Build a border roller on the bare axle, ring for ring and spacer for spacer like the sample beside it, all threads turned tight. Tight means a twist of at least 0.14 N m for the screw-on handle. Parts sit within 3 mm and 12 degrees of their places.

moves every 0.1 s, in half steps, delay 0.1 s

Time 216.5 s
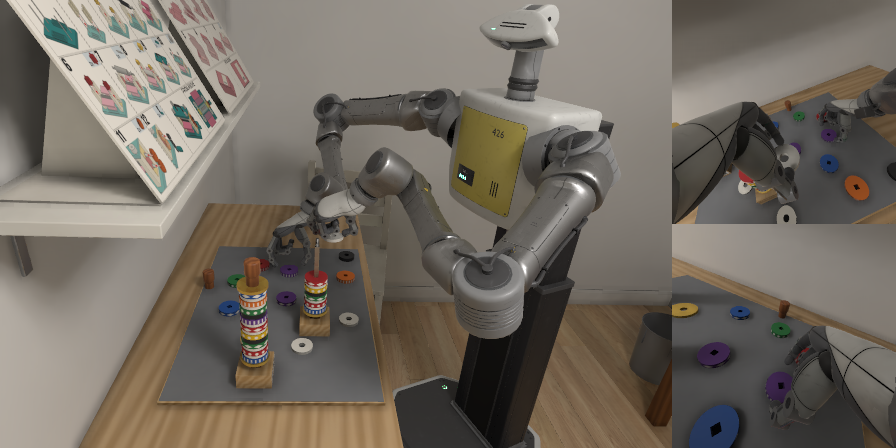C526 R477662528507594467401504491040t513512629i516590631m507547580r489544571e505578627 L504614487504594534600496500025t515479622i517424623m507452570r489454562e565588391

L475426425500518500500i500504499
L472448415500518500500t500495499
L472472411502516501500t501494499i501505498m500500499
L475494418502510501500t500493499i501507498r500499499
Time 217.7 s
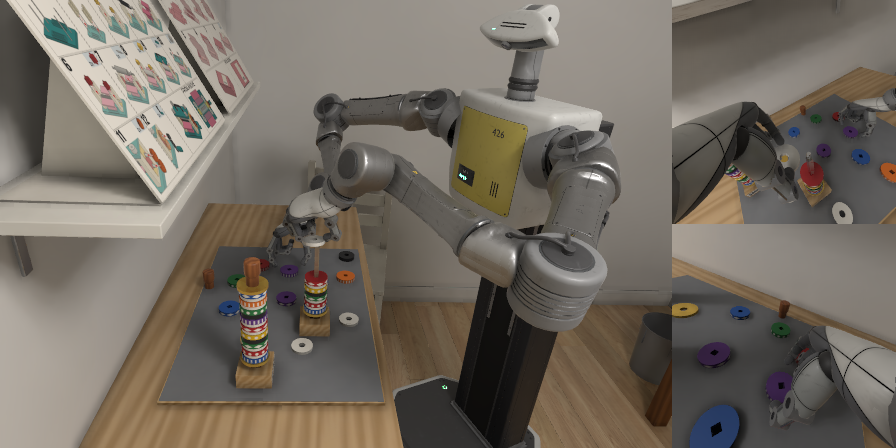C526 R477662527507594467401504491040t513512629i516590631m507547580r489544571e505578627 L495606460509594533599496484025t515479622i517424623m507452568r489454561e579576378

Lr500501502
hold
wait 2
L505500515506500500500
L509500532513500501500
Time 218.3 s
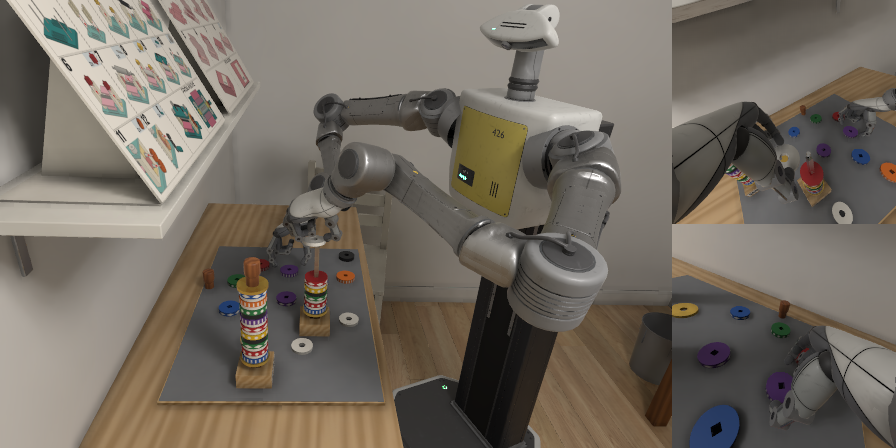C526 R477662527507594467401504491040t513512629i516590631m507547580r489544571e505578627 L495606461509593534599496484025t515479622i517424623m507452570r489455562e579576378

L510502539514500502500
L511502537514500503500
L508502527510500502500
L506502517506500500500
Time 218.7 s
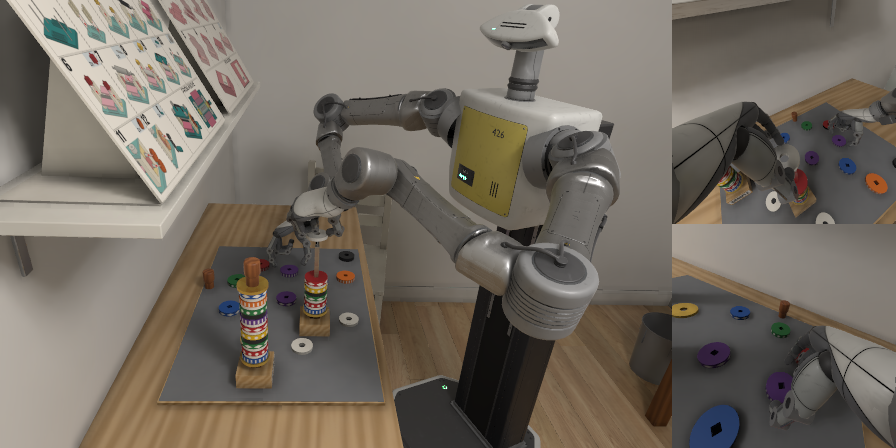C526 R477662527507594467401504491040t513512629i516590631m507547580r489544571e505578627 L496607469508590542599499484025t515479622i517424623m507452570r489455562e578581380

L503508508
L504516502502500501500
L503520499
L503520499
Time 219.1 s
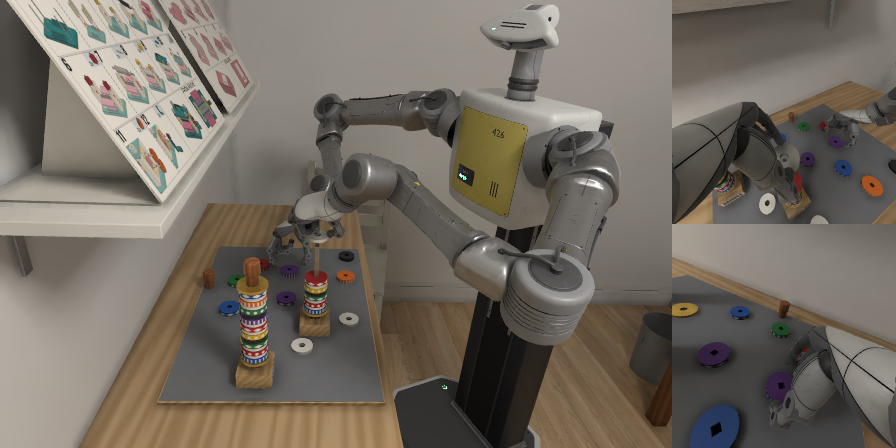C526 R477662527507594467401504491040t513512629i516590631m507547580r489544571e505578627 L496610470508589544599499484025t515479622i517424623m507452570r489455562e578584380

L504522500
L504522500
L503522499
L503528499e504512502
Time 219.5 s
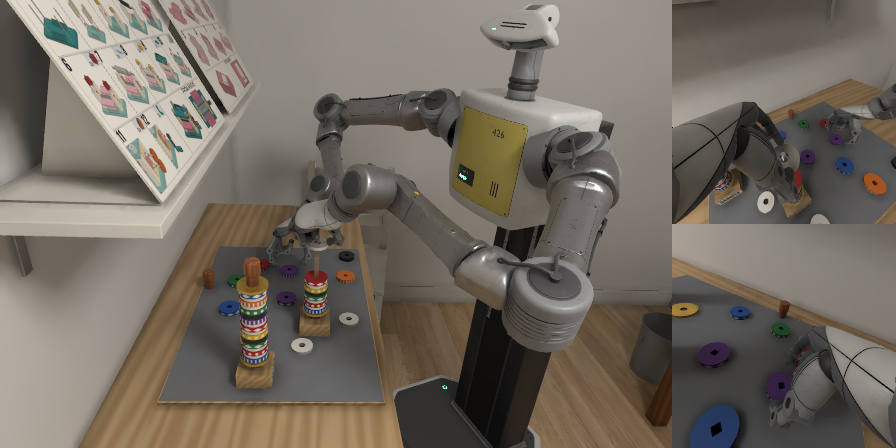C526 R477662527507594467401504491040t513512629i516590631m507547580r489544571e505578627 L496615470508589544599499484025t515479622i517424623m507452570r489455562e579587381

L502542501
L502554501
L504560502
L504558500
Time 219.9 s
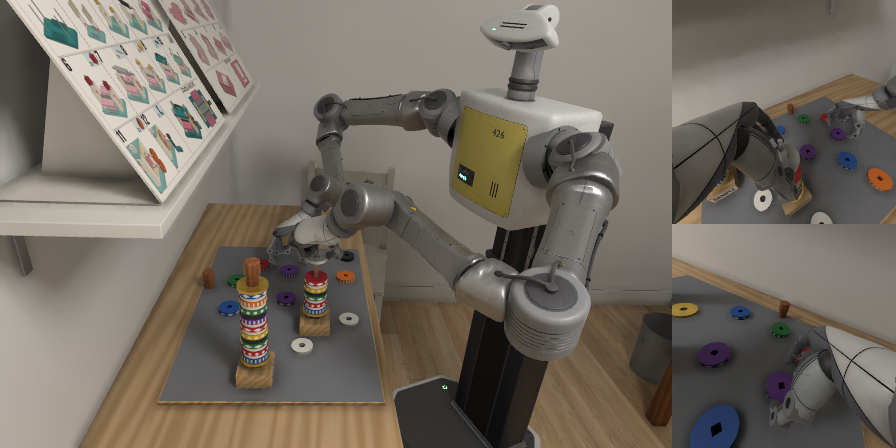C526 R477662527507594467401504491040t513512629i516590631m507547580r489544571e505578627 L496625470508589544599499484025t515479622i517424623m507452570r489455562e581593382

L504546500
L503530499
L503514499
hold
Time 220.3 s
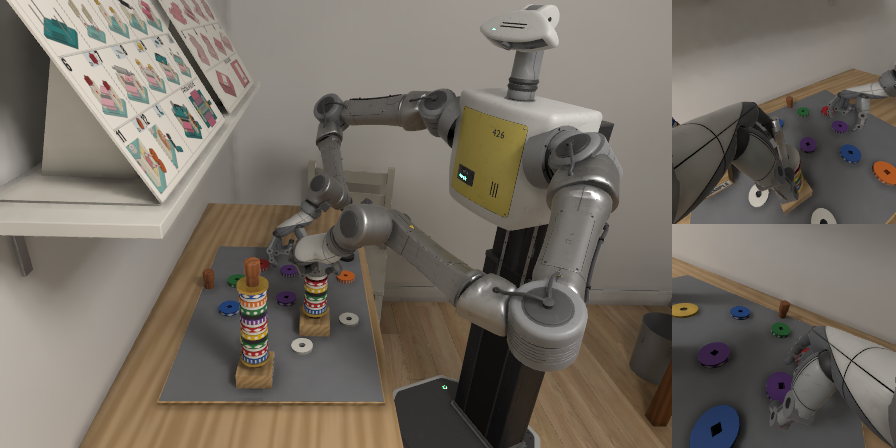C526 R477662527507594467401504491040t513512629i516590631m507547580r489544571e505578627 L496633470508589544599499484025t515479622i517424623m507452570r489455562e583598383

hold
R503516499t501501498i500498498 Li500503500
R503532499498500499500t501505495i500495495 L502496501t500499500i500501500
R502534501i500495495 L502494501t500501500i500499500
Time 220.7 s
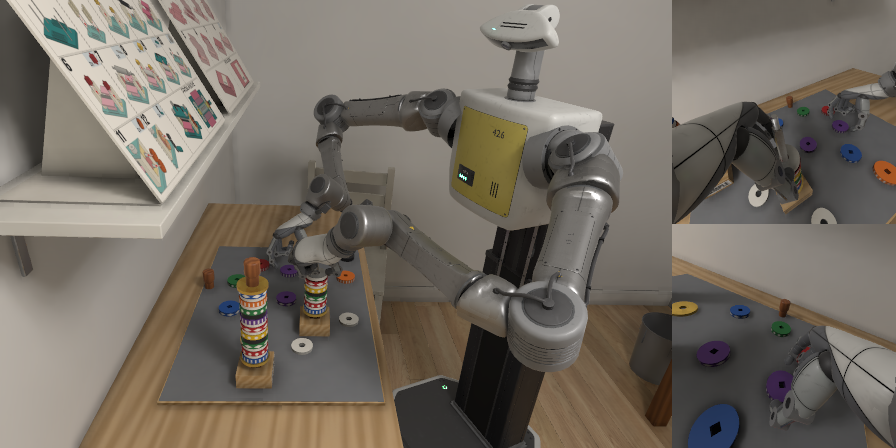C526 R477666527507594466401504490037t513514627i516587628m507547580r489544571e505581627 L496632470508589544599499484025t515479622i517424624m507452570r489455562e583598383

R502522501t501504496i500496495 L501490498
R502512501t501503497i500496497 L502488486500498500500t500502500
R503506499i500495499 L502490468498494499500t499504502i499494500m500501504r500501503
Rt499500503i500498500e494498493 L507498451496488500500t498507505i499491503m500501506r500501505
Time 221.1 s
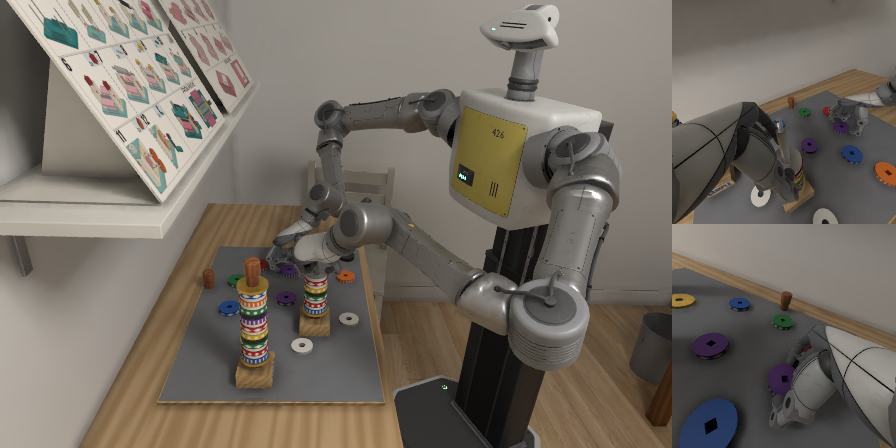C526 R476669528507594466401504491032t514517623i516582624m507547580r489544571e505583627 L496631467507590544599499486028t514481623i517422623m507452571r489455563e584596382

Rt500504504i501495500m500500498r500500498 L515512437496482500500t498508506i499489506m500501508r500501506
Rt500509502i501492498m500500496r500500497 L529530430494474498500m500500506r500501505
Rt500511500i501491498r500500497 L541544426493468497500t500502501m500500504r500501504
R503502499t500511498i501489497m500500497r500500497 L545550427490466498500t500501500
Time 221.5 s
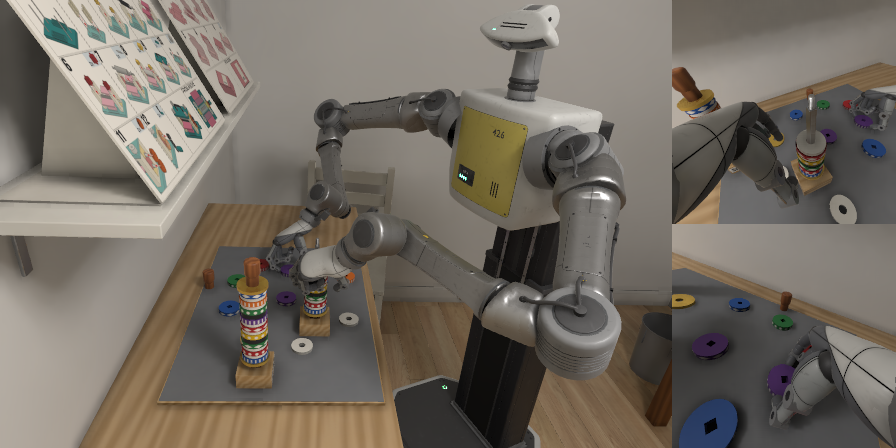C526 R477669528508594466401505490030t514518626i516581624m507547577r489544569e505582627 L501636453501591540600497504040t513488628i516411629m507453579r489457570e596599378

R503496499t501511496m500500497r500500497 L545548432493468497500t500499500
R502482496500496500500t501511496m500500497r500500497 L541542441493474497500t500499500
R503466493500492500500t501511497m500500497r500501497 L534532453494480498500
R507444483499484502500t500511498m500500497r500501497 L524520467494486498500e528500494
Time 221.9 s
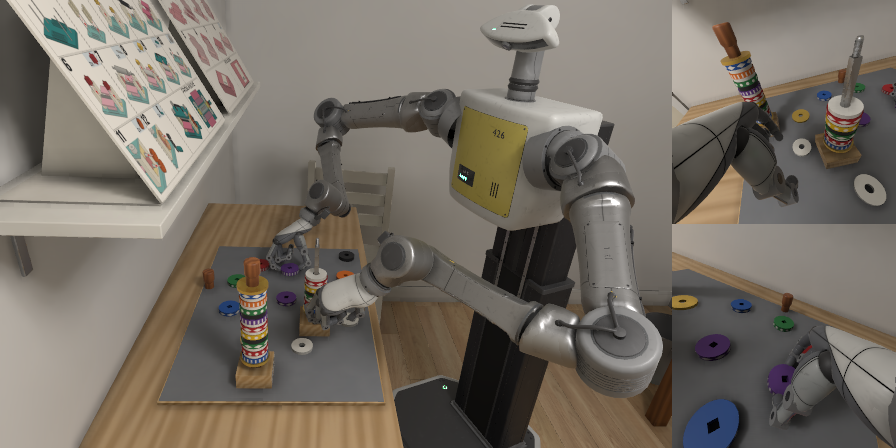C526 R477666527509594466401505488030t514518624i516581624m507548573r489544565e505580627 L508645440495593536597496523039t513487628i516411629m507453580r489457571e609604376

R511428472499478502500t500510498m500500497r500501497 L515510480496492498500
R513416458500472500500t500510498m500500497r500501497 L508504490498496499500
R516412446500466500500t500510498m500500497e475436477
R518410434500462500500t500510499m500501498r500501498e468430463
